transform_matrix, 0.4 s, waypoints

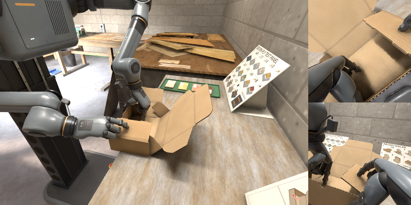R 395 -113 80, 34 53 -78, 91 2 41, 44, tips 17 5 124, 27 88 125, 6 44 75, -13 40 67. L 404 46 38, -42 -2 -91, -91 -2 42, 62, tips 18 9 122, 28 -96 126, 6 -44 75, -13 -40 67. Base. Camera 633 -460 454, -22 82 -53, 96 26 0
right matrix: -0.232 0.912 0.337 0.395 0.848 0.020 0.529 -0.113 0.476 0.409 -0.778 0.080; gripper: 0.044; thumb: 0.017 0.005 0.124; index: 0.027 0.088 0.125; middle: 0.006 0.044 0.075; ring: -0.013 0.040 0.067
left matrix: 0.030 -0.909 -0.416 0.404 -0.999 -0.024 -0.021 0.046 0.009 0.416 -0.909 0.038; gripper: 0.062; thumb: 0.018 0.009 0.122; index: 0.028 -0.096 0.126; middle: 0.006 -0.044 0.075; ring: -0.013 -0.040 0.067
base: 0.000 0.000 0.000

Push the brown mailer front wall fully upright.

right matrix: -0.228 0.917 0.328 0.397 0.850 0.023 0.526 -0.113 0.474 0.399 -0.785 0.077; index: 0.027 0.085 0.125; ring: -0.013 0.040 0.066
left matrix: 0.030 -0.898 -0.439 0.400 -1.000 -0.026 -0.015 0.048 0.002 0.440 -0.898 0.031; gripper: 0.065; thumb: 0.017 0.007 0.123; index: 0.029 -0.107 0.123
base: 0.000 0.000 0.001
